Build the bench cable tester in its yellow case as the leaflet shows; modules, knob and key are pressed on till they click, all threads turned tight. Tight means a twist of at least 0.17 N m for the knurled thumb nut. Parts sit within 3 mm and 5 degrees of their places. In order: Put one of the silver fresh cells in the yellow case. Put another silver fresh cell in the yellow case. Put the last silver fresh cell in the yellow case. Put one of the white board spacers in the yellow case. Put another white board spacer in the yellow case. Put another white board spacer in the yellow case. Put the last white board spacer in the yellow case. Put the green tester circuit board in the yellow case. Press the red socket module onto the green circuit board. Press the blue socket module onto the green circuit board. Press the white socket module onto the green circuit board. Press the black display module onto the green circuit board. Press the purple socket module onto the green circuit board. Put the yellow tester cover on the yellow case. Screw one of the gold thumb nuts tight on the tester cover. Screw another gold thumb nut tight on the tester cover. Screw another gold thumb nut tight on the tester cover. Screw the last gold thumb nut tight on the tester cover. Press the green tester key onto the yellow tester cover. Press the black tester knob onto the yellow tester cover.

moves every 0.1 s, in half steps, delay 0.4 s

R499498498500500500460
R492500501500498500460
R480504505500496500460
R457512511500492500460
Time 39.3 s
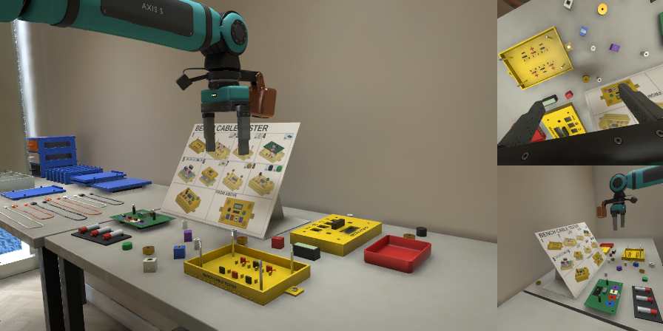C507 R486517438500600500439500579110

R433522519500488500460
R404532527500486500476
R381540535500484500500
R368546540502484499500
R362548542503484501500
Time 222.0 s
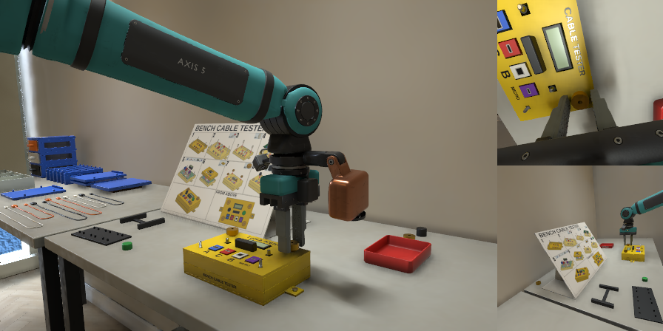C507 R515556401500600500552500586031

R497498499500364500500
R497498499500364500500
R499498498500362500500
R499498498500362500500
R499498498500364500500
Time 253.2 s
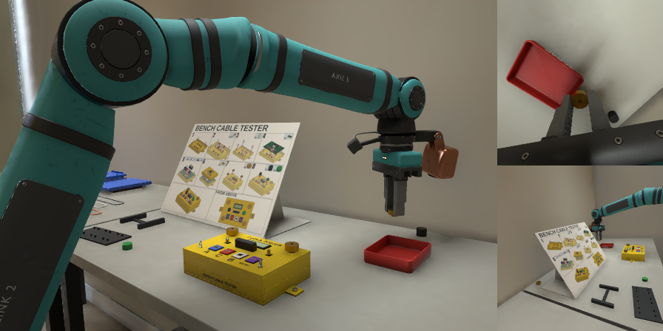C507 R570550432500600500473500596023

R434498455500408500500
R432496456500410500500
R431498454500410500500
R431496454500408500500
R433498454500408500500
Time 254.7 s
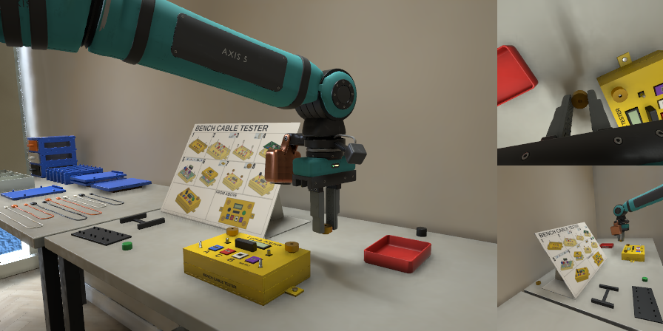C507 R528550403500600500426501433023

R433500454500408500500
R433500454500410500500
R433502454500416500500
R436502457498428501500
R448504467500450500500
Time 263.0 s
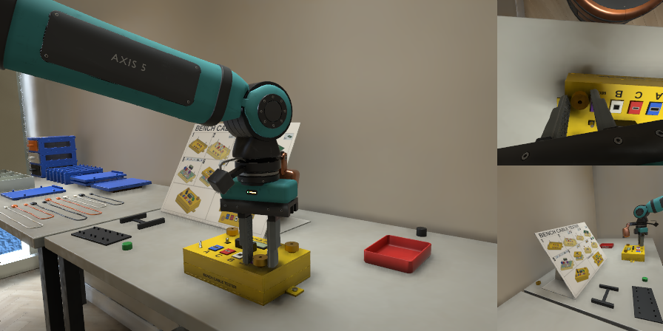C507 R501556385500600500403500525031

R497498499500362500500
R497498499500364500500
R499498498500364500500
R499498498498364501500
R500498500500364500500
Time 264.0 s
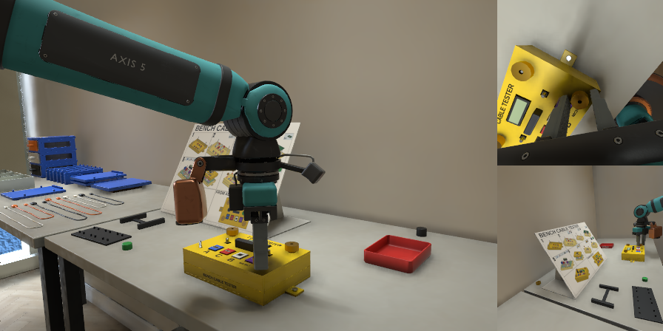C507 R501556385500600501518501402031

R499498498500500500500
hold
hold
hold
R497498499500516500485
R497498499500538500500
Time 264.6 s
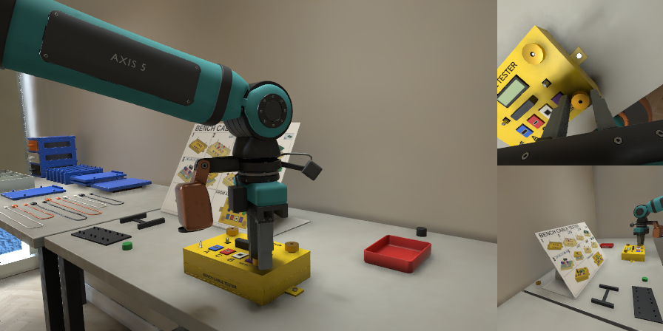C507 R501556385500600500532500405031

R497498499500576500500
R497498499500606500500
R497498499500628500500
R497498499500634500491
R497498499500636500500
R497498499500636500500
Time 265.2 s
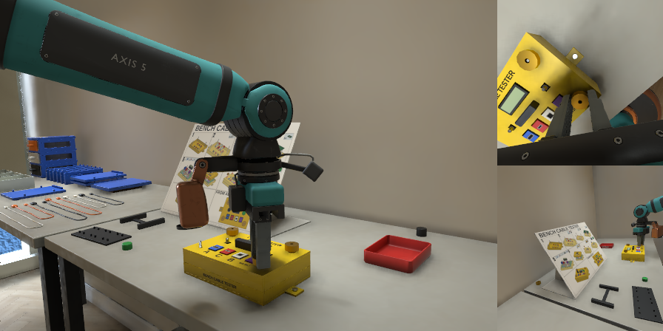C507 R501556385500600500506500400024

R497498499500638500500
R497498499500638500500
R497498499500638500500
R497498499500636500500
R497498499500636500500
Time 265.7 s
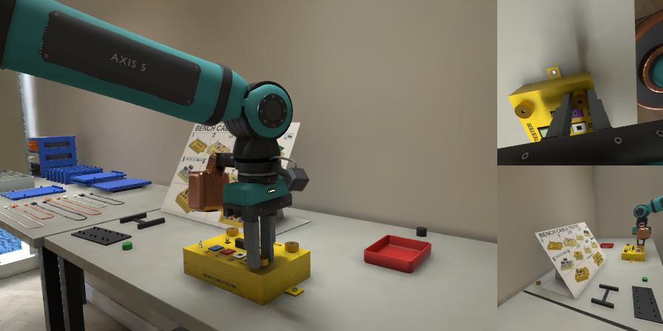C507 R501556385500600500414500449024

R497498499500636500500
R497498499500636500500
R497498499500636500500
R497498499500636500500
R497498499500638500500
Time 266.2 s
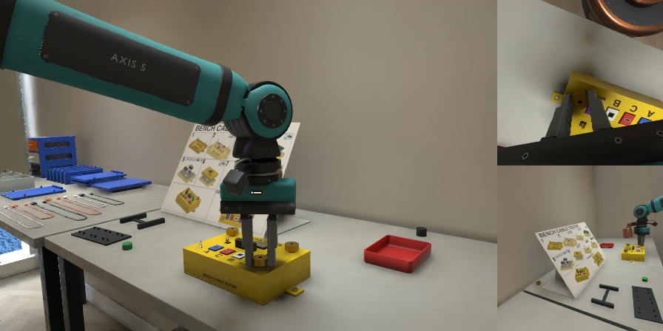C507 R501556385500600500407500536024

R497498499500638500500
R497498499500638500500
R497498499500636500500
R497498499500636500500
R497498499500636500500
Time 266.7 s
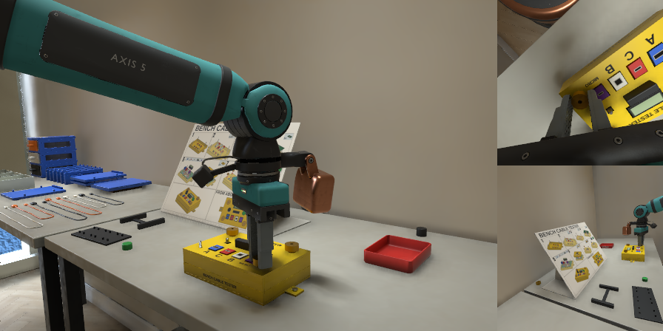C507 R501556385500600500481500598024

R497498499500636500500
R497498499500638500500
R497498499500638500500
R497498499500638500500
R497498499500636500500
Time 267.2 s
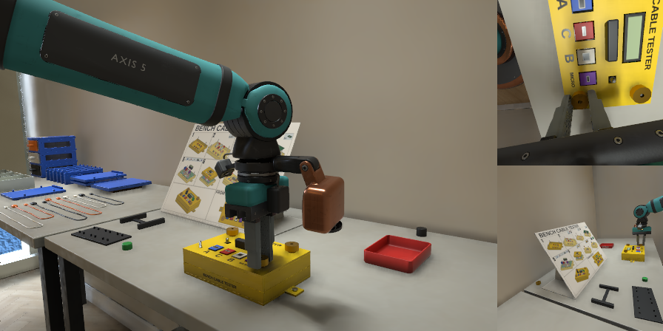C507 R501556385500600500573500568024

R497498499500636500500
R497498499500636500500
R497498499500616500500
R497498499500574500500
hold
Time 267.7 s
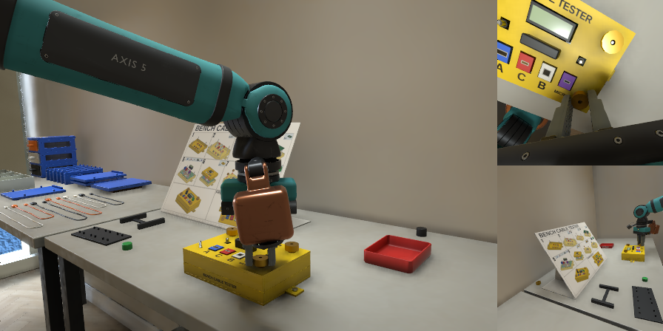C507 R501556385500600500597500474024

hold
hold
R497498499500500500500
hold
hold
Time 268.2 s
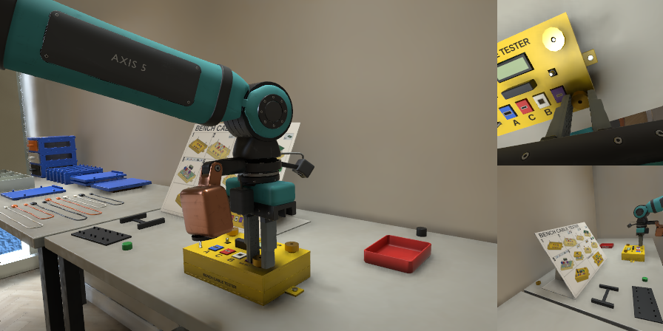C507 R501556385500600500563500422024

R497498499500482500510
R497498499500460500507
R497496499500424500500
R500496500500394500500
R500498500500372500500
R500498500500364500500
R497498499500364500500
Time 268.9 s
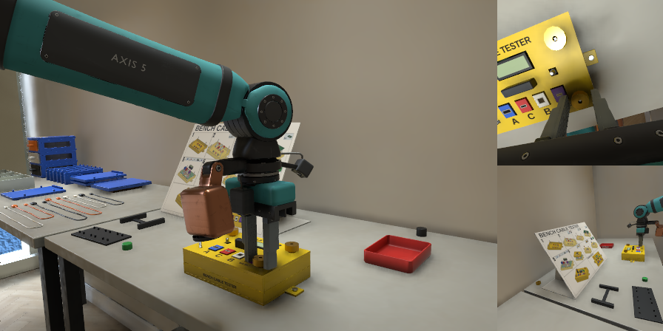C507 R501556385500600500572500431031

R497498499502364499500
R497498499502364499500
R497498499501362497500
R497498499499362498500
R497498499499364498500
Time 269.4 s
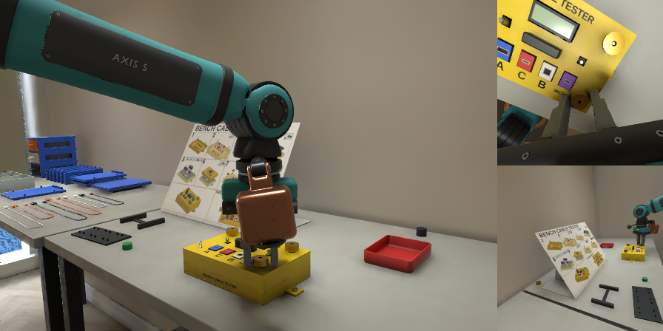C507 R501556385499600500597501526031

R500498500500364500500
R500498500500364500500
R499498498500364500500
R497498499502364499500
R497496499502364499500
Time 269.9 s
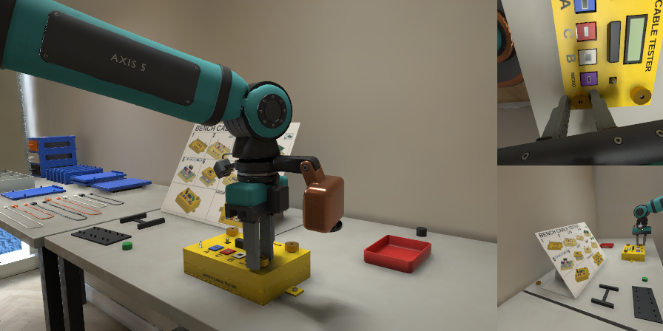C507 R501556385500600500538500592031

R497496499502362499500
R499498498500362500500
R499498498500364500500
R500498500500364500500
R498498501500364500500
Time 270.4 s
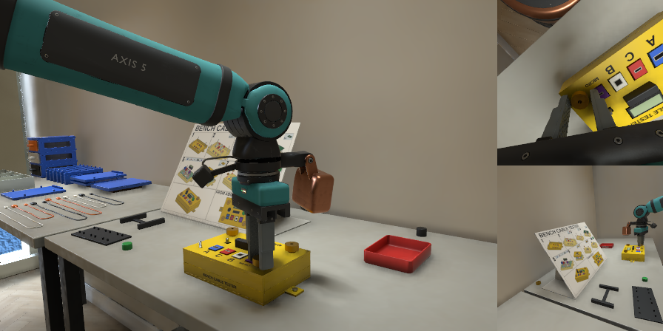C507 R501556385500600500442500582031

R497498499500364500500
R497498499500364500500
R499498498500364500500
R500498500500362500500
R500498500500362500500
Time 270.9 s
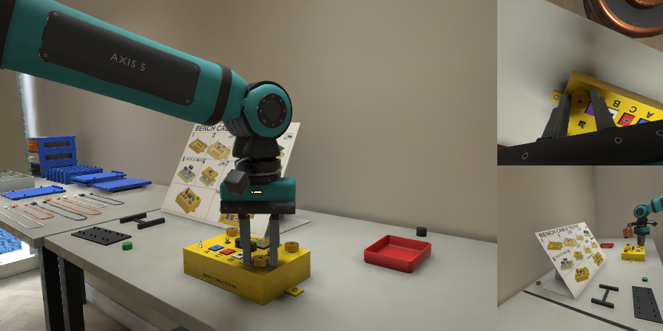C507 R501556385500600500401500485031

R498498501498364501500
R497498499498364501500
R497498499500364500500
R499498498500384500500
R499498498500426500500
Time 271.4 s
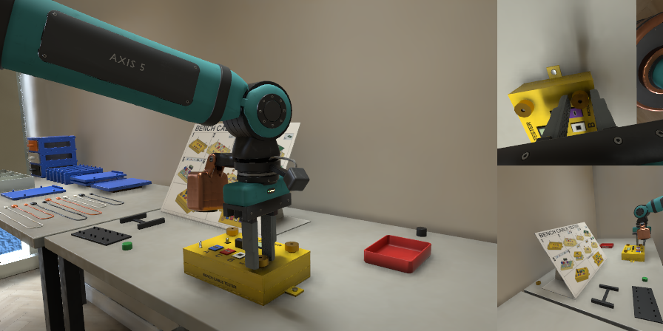C507 R501556385500600501452501412031

hold
hold
hold
hold
R498496501500516500485
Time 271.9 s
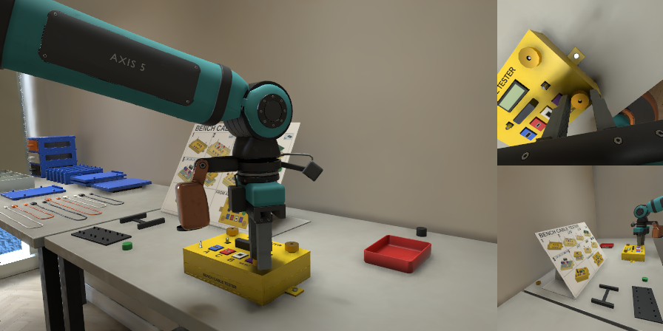C507 R501556385500600500531500405031

R498496501500538500500
R497498499500574500500
R497498499500606500500
R497498499500628500500
R497498499500636500500
R497498499500636500500
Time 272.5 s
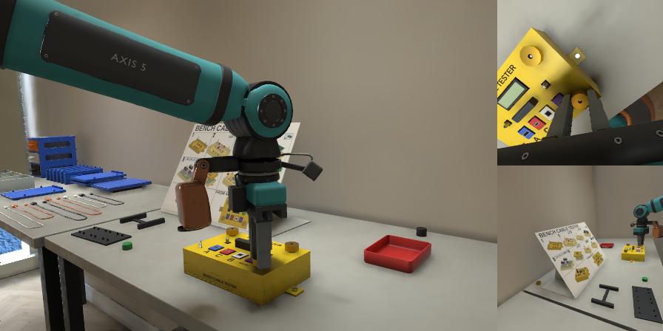C507 R501556385500600500520500402022

R497498499500636500500
R497498499500636500500
R497498499500638500500
R497498499500638500500
R497498499500636500500
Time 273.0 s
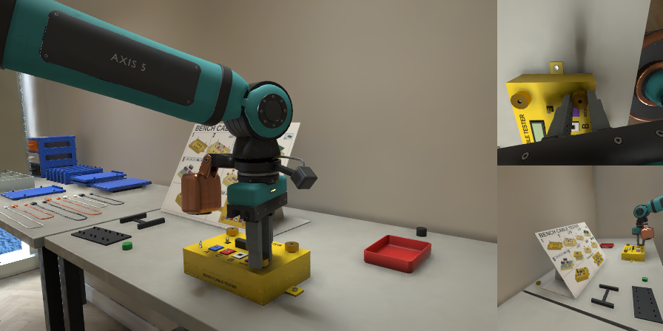C507 R501556385500600500426500432022

R497498499500636500500
R497498499500636500500
R497498499500638500500
R497498499500636500500
R497498499500636500500
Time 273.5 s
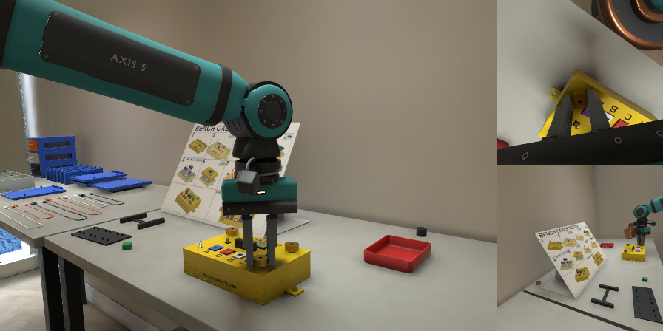C507 R501556385500600500401500517022

R497498499500636500500
R497498499500638500500
R497498499500638500500
R497498499500638500500
R497498499500636500500
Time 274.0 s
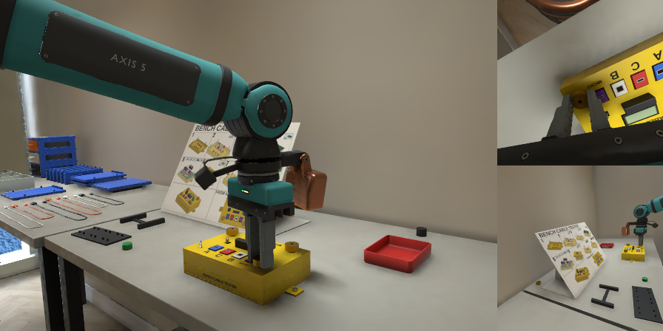C507 R501556385500600500462500592022

R497498499500636500500
R497498499500636500500
R497498499500636500500
R497498499500636500500
R497498499500636500500
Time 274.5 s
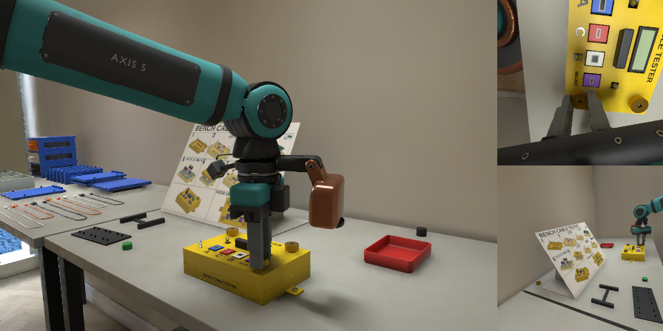C507 R501556385500600500558500581022

R497498499500638500500
R497498499500638500500
R497498499500638500500
R497498499500616500500
R497498499500574500500
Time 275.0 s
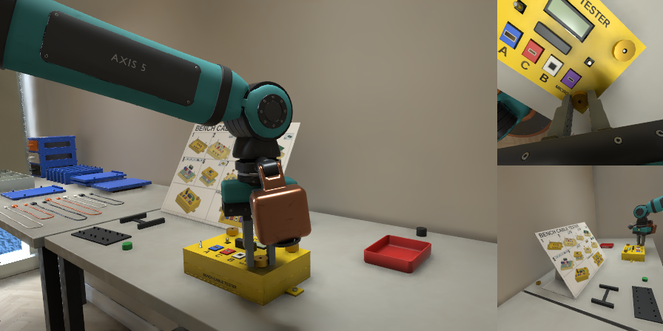C507 R501556385500600500600500495022

hold
hold
hold
hold
R497498499500482500510
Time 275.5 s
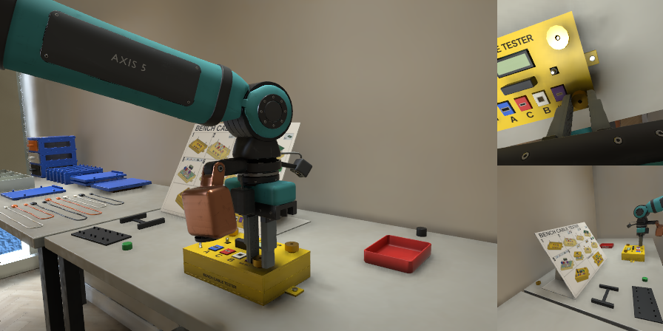C507 R501556385500600500564500423022

R497498499500462500509
R497498499500424500500
R500496500500394500500
R500498500500372500500
R500498500500364500500
